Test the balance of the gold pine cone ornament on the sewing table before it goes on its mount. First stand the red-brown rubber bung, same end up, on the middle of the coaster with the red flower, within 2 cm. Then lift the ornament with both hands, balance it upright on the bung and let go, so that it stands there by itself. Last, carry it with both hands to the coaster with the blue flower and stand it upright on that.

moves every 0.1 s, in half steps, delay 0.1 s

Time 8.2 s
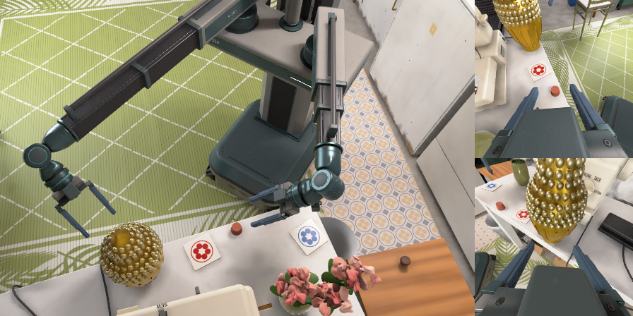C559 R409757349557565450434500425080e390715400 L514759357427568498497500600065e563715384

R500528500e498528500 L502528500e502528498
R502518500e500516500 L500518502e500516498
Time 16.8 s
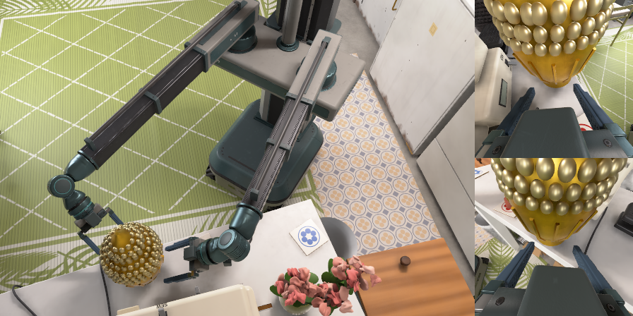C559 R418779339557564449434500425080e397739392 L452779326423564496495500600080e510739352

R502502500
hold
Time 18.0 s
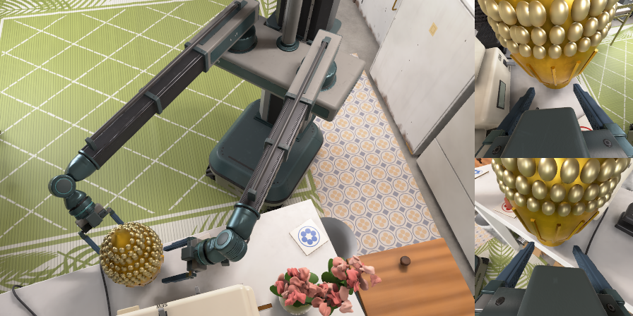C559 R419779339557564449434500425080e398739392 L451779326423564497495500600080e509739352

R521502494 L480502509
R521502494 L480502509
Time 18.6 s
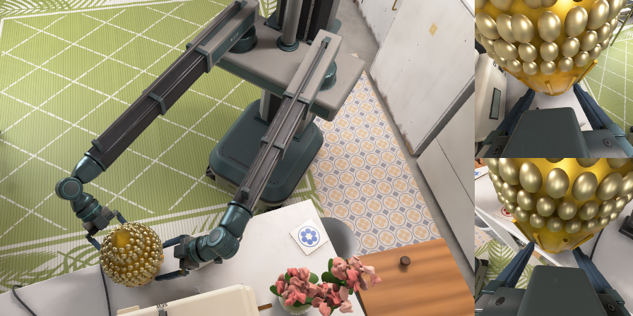C559 R424779337557565449433500426080e402739390 L446779327424565497495500600080e505739353

R521500494 L479500506
R524500492 L474500508
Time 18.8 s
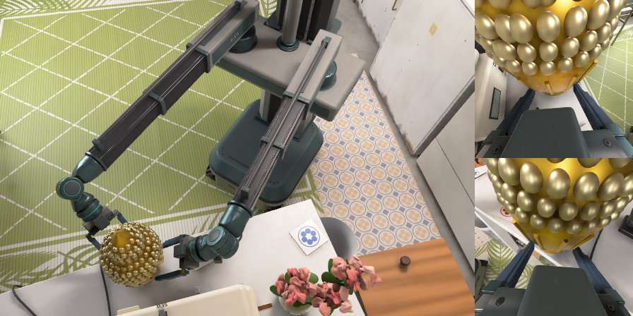C559 R424780337556565448433499426080e403739390 L446780327424565496495500600080e505739353

R526500492
hold
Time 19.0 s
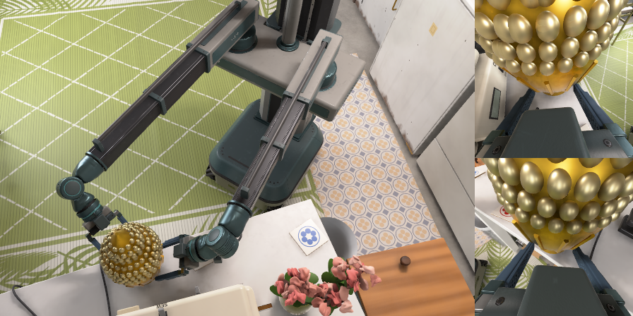C559 R424780337556565448432499426080e403739390 L446780327424565496495500600080e504739353

hold
R525494494 L476494508
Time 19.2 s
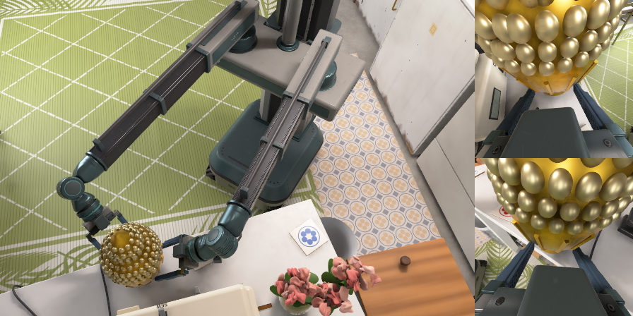C559 R424780337555565448432499427080e403739390 L446780327424565496495500600080e504739353

R525480494e512482488 L476480508e483482503
R525462494e512466488 L476462510e483466503
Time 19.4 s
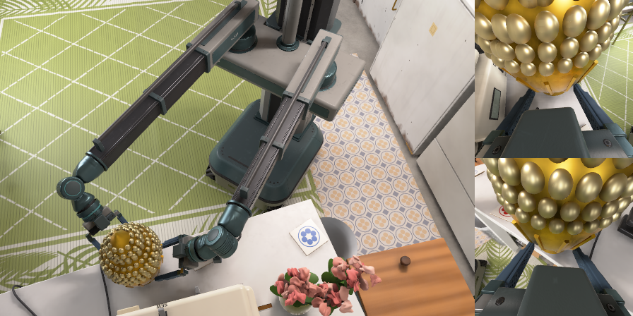C559 R423780337555565448432499427080e403739390 L446780327425566496495500600080e504739353

R529446497e512458490 L480446513e487458504
R529444497e512454492 L480444513e487454504
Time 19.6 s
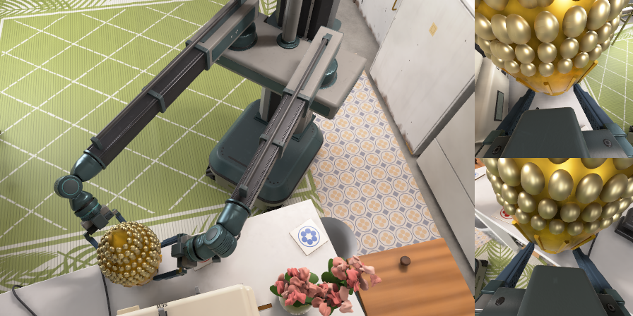C559 R423775337555566448432499427080e403736390 L446775327425566496495500600080e504736353

R529452497e512458490 L480452511e485458503
R527468497e512474490 L480468511e485474503
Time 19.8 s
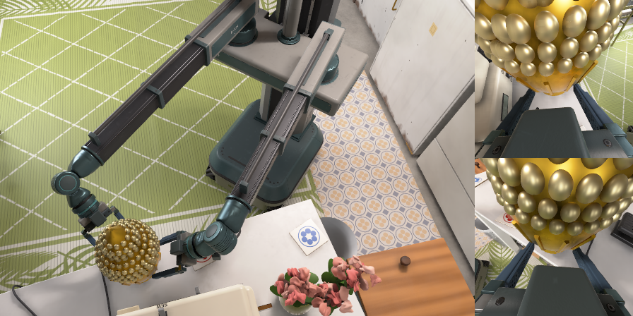C559 R423769337555566449432500427080e403728390 L446769327425566496495500600080e504728353

hold
hold
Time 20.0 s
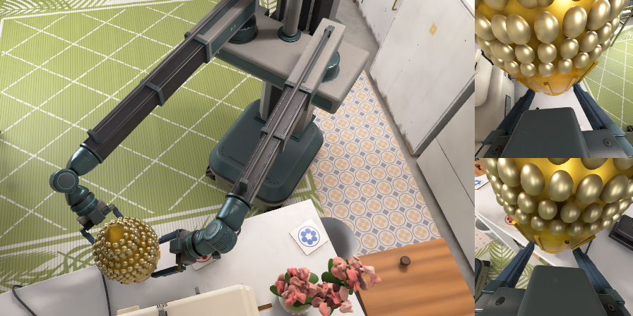C559 R423768337555566449432500427080e403727390 L446768327425566496495500600080e504727353

hold
hold
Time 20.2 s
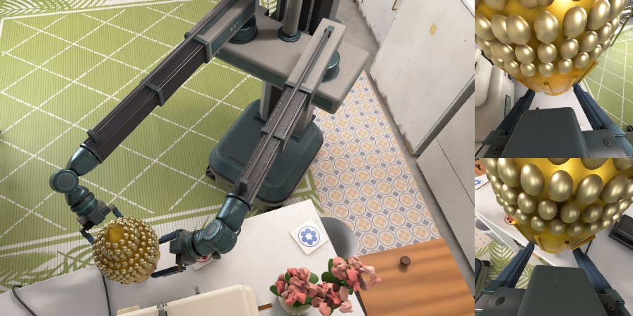C559 R423769337555566449432500427080e403727390 L446769327425566496495500600080e504727353

R539492499 L489492514
R550492503 L501492516
R564490505 L515490521
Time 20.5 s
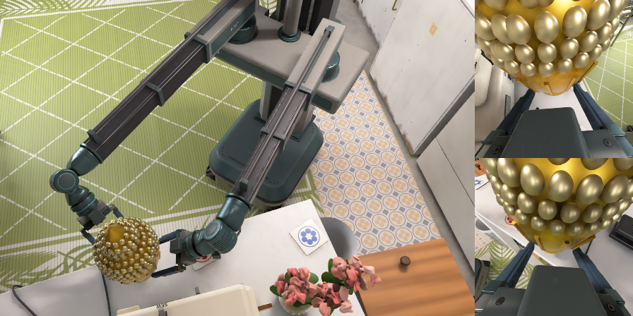C559 R424769337555566449432500427080e404727390 L446769327425566496495500600080e504727353

R572492509 L524492525
R583492513 L534492526
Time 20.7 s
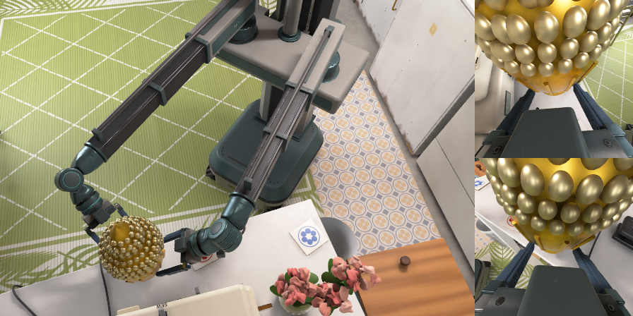C559 R429769338555566449432500427080e410727392 L451769329425566496495500600080e510727355

R591492516 L543492530
R602492518 L553492534
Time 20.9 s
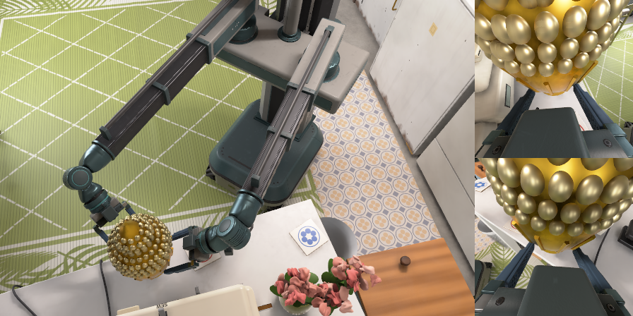C559 R433769339555566449432500427080e412727393 L456769330425566496495500600080e513727356

R608492521 L559492535
R608492521 L561492535
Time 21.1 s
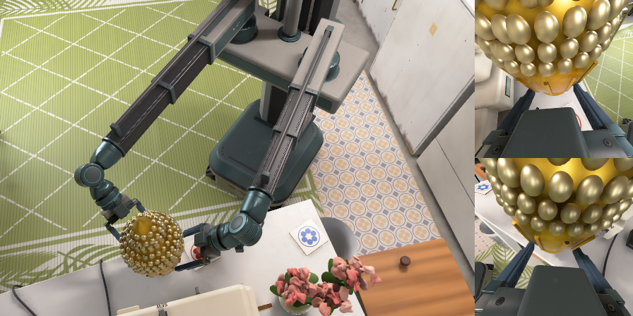C559 R441769342555566449432500427080e420727396 L463769332425566496494500600080e520727359

R606492521 L557492534
R598492517 L549492531
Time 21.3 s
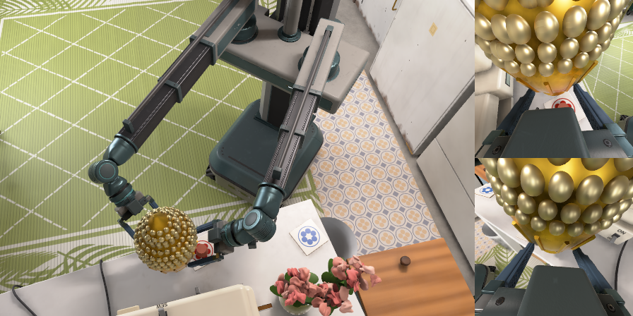C559 R450769344555566449432499427080e428727399 L472769335425566496495500600080e527727362

R589492516 L540492529
R577492512 L528492525
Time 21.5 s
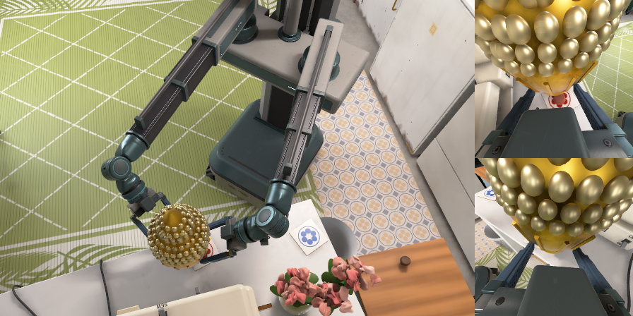C559 R459769347555566449432499427080e438727402 L482769337425566496494500600080e537727365

R567492510 L518492524
R556492506 L507492519
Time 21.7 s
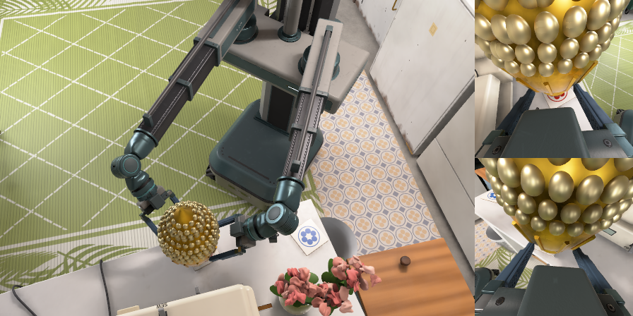C559 R464769348555566449432499427080e442727404 L487769339425566496494500600080e541727367

R548492502 L499492516
R539492499
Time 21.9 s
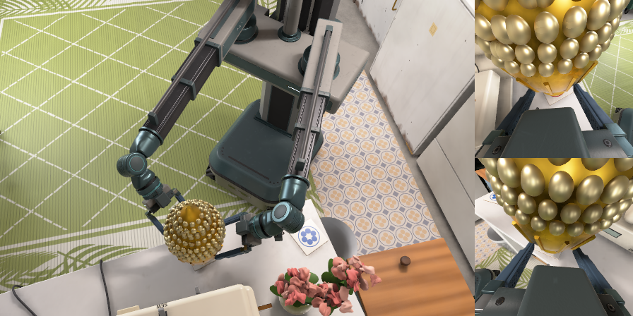C559 R467769349555566449432499427080e444727404 L490769340425566496494500600080e543727368

hold
hold
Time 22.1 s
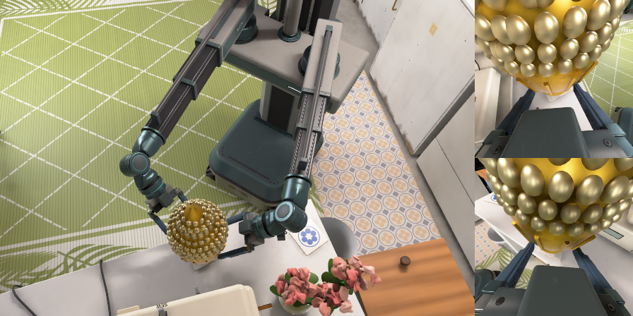C559 R468769349555566449432499427080e444727404 L490769340425566496494500600080e543727368

hold
R529500499e511510494 L480500513e489510504
R529512499e511522494 L480512513e489522504
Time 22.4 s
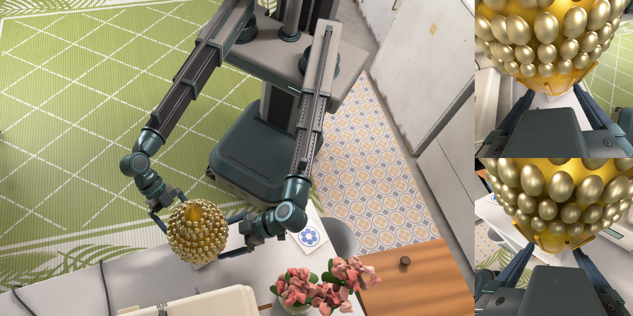C559 R468769349555566449432499427080e444727404 L490769340425566496494500600080e543727368

R527518497e512528492 L478518510e487528504
R527512497e510520492 L478512510e487520502
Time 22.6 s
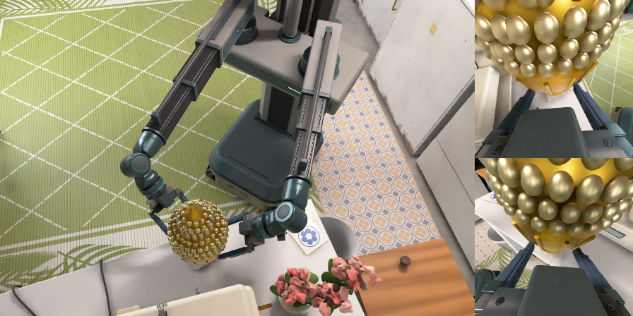C559 R468771349555566449432499427080e444729405 L491771340425566496494500600080e543729368

L478502510
hold
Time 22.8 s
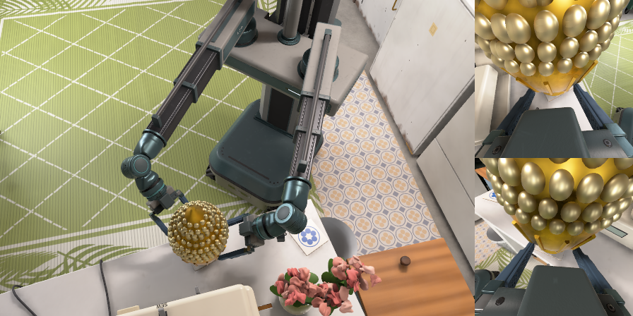C559 R468772349555565448432499427080e444732405 L490772340424565495494500600080e543732368

hold
hold
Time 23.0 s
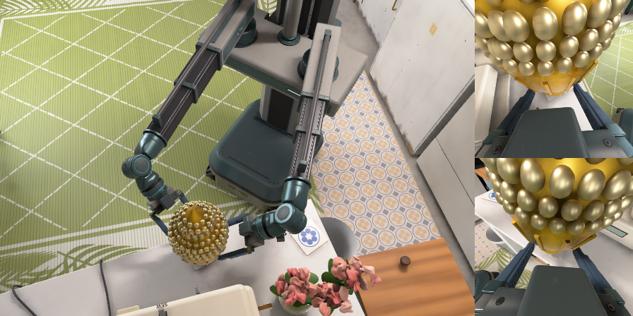C559 R468772349555565447431499427080e444732405 L490772340424565495494500600080e543732368

R520498500 L484498507
R516498501 L489498506
R512498502 L493498505
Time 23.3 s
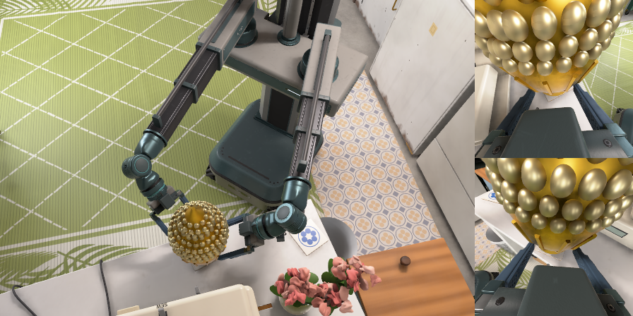C559 R468772349555565447431499427080e444732405 L490772340424565495494500600080e543732368

R505498505 L499498504
R497498508 L508498501
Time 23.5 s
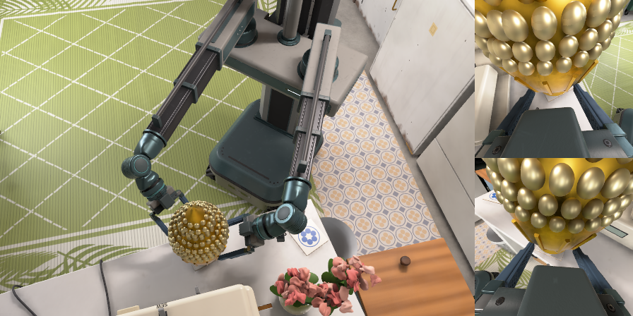C559 R468772349556565448432499427080e444732405 L490772340424565495494500600080e544732368

R490500510 L516498501
R483500513 L523500498
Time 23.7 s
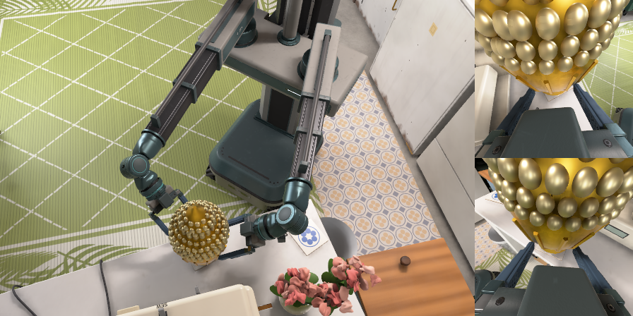C559 R467772351557564449433500426080e442732405 L492772340424564497495500600080e545732367

R481502515 L524500500
R483502517 L524500502
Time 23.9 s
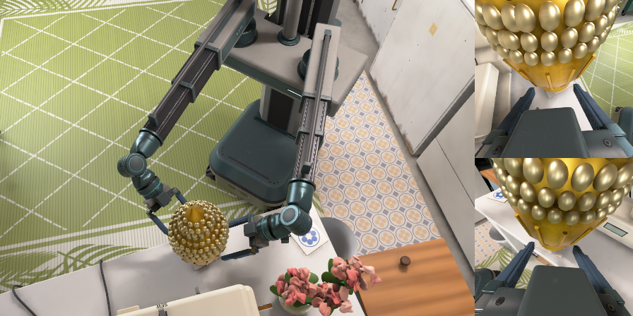C559 R466772352557564449434500425080e441732406 L494772340423564497495500600080e546732367

R485502516 L522502504
R487502514 L517502505
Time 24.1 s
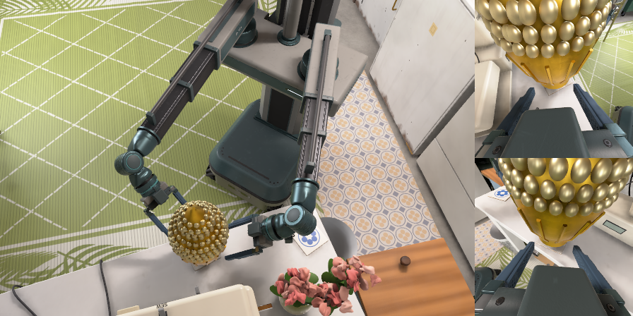C559 R464772354557564449434500425080e439732408 L497772340423564497496500600080e550732367

R492502513 L515502505
hold
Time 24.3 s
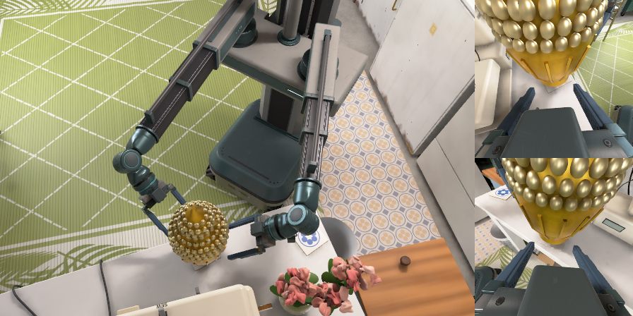C559 R463772355557564449434500425080e438732409 L498772340423564497496500600080e550732367

R499502504
hold
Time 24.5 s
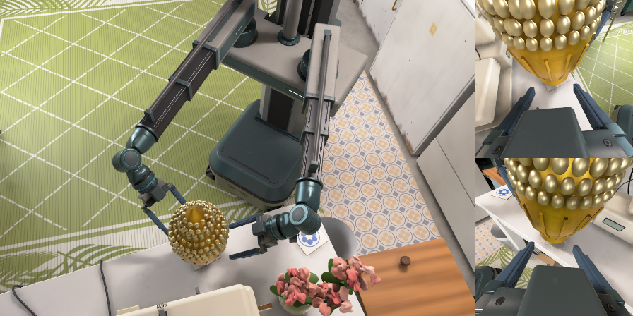C559 R462772355557564449434500425080e438732410 L499772340423564497496500600080e551732368

hold
hold
R500502500
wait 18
R505502495 L494502499
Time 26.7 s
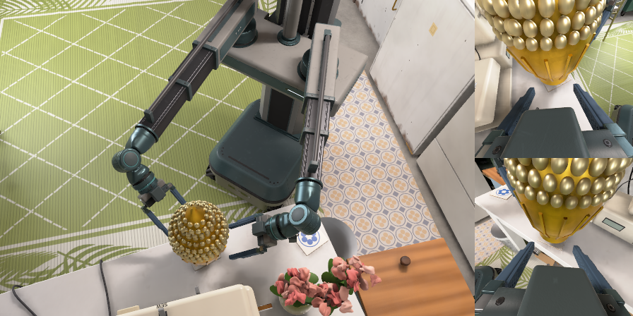C559 R462772355557564449434500425080e438732409 L499772340423564497496500600080e551732368

R512502490 L484502497
R517502487 L480502499
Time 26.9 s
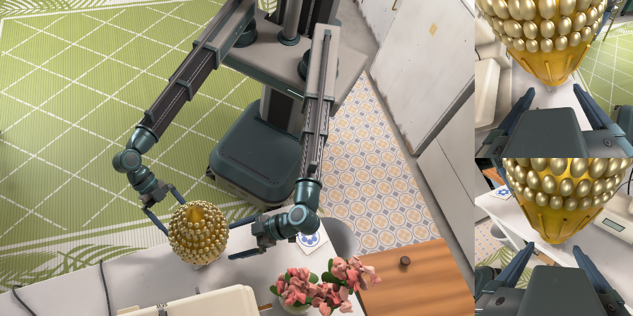C559 R463772354557564449434500425080e438732409 L498772340423564497496500600080e551732367

R519502487 L480502500
R519502487 L478502500
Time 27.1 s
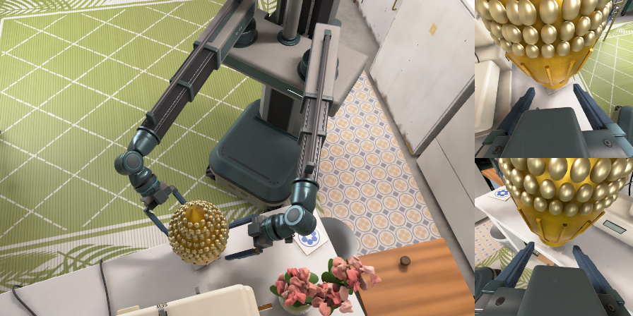C559 R465772353557564449434500425080e439732407 L495772340423564497496500600080e549732367

R518502489 L477502502
R518502491 L481502505
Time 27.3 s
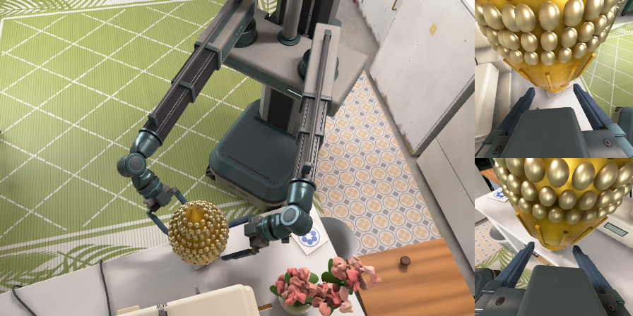C559 R467772351557564449434500425080e441732406 L493772340423564497496500600080e547732367

R517502493 L485502505
R517502495 L485502505
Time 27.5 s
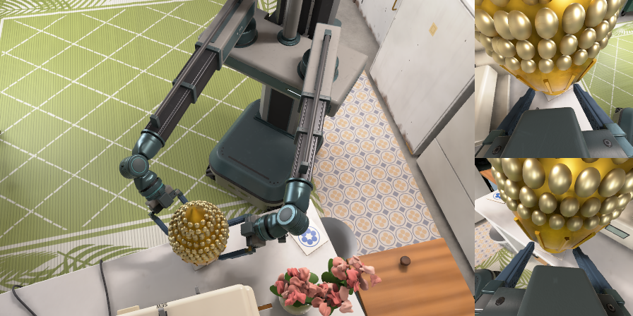C559 R468772350557564449433500425080e443732405 L491772340424564497495500600080e545732367

R521500496 L483500507
R523500496 L480500511
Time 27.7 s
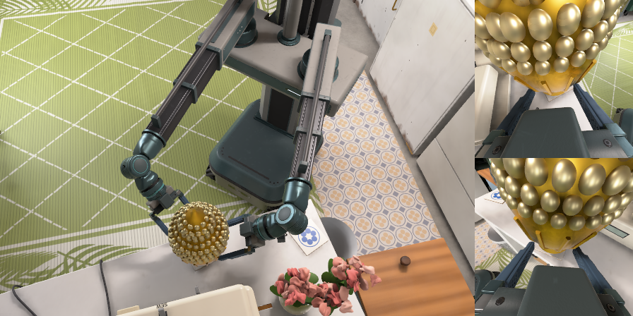C559 R468772350556565448432500426080e444732405 L491772340424565495494500600080e544732368

R525498496 L480498513
R527498497 L478498512
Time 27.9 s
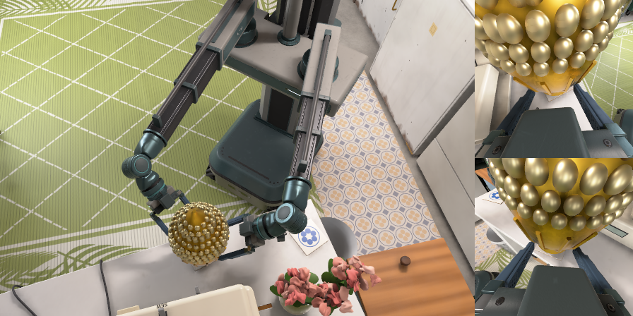C559 R469772349555565447431499427080e444732405 L491772340424565494493500600080e544732368

hold
hold
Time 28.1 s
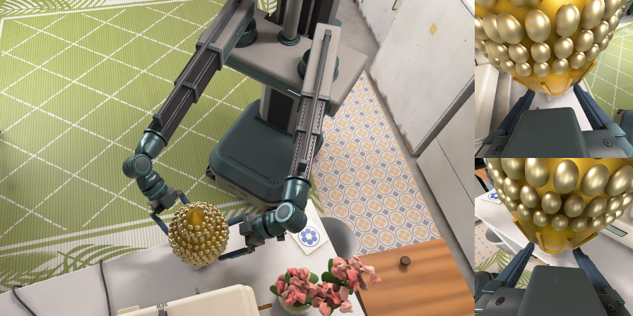C559 R469772349554565447431499428080e445732405 L490772340424565494492500600080e544732369

R525496498 L480496511
R525488498e507488485 L480488511e485488495
R525476498e507478485 L480476511e485478495
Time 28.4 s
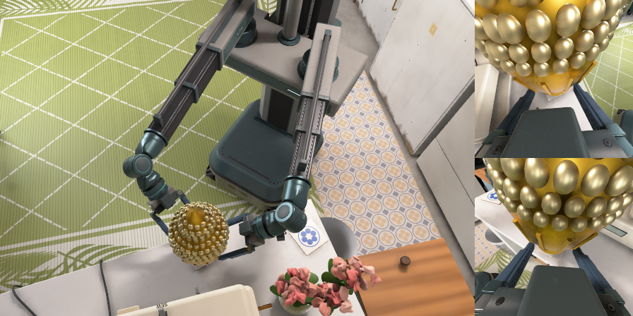C559 R469772349554565447430499428080e445732406 L490772340424565494492500600080e544732369

R525472498e507476485 L480472511e487476494
R526482501e506486487 L480480513e489486496
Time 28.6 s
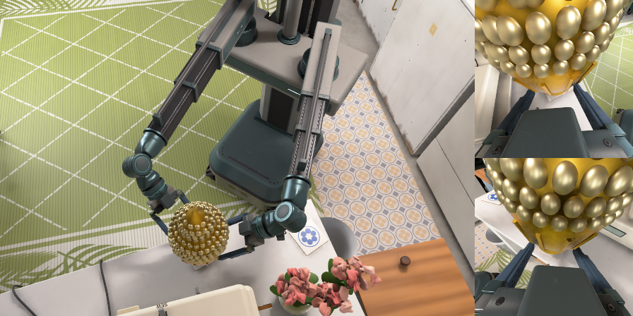C559 R468771349554566447430500428080e445730405 L490771340425566494492500600080e543730369

hold
hold
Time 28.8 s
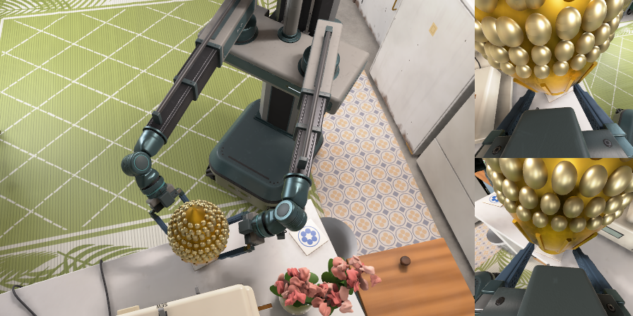C559 R468769349554566447430500428080e445728405 L490769340425566494492500600080e543728369

hold
R536492500 L492492513
R550492503 L503492515
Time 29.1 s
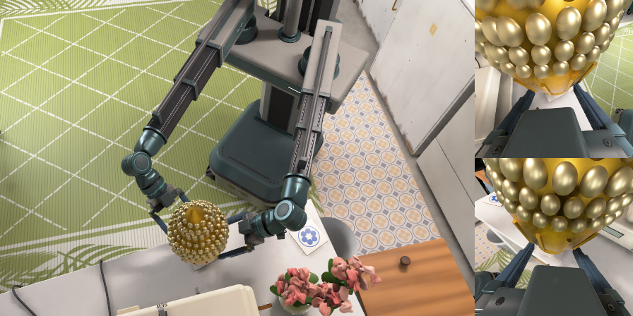C559 R469769349554566447430500428080e446728405 L490769340425566494492500600080e544728369

R562492505 L515492517
R570494506 L525490519
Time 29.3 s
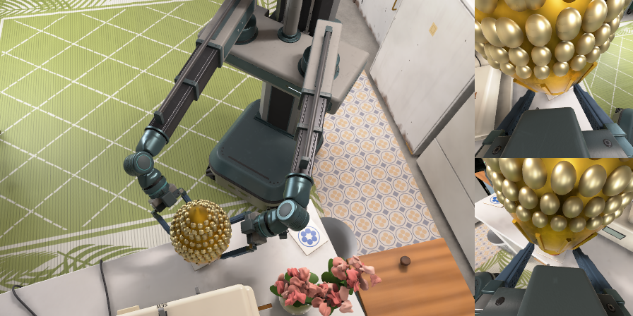C559 R472769350554566447430500428080e449728406 L494769340425566494492500600080e547728369

R584494509 L537492521
R592494510 L547492522
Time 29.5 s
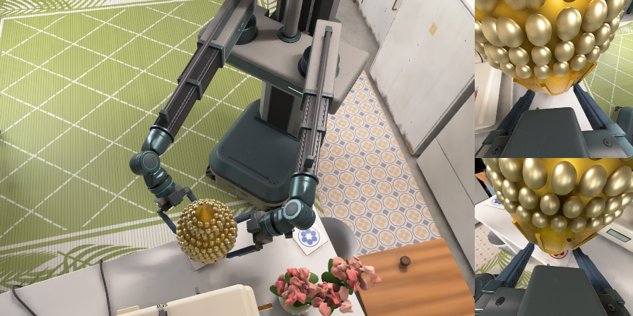C559 R475769350554566447430500428080e451728407 L497769341425566494492500600080e549728370

R601492512 L555492524
R609494513 L563492523
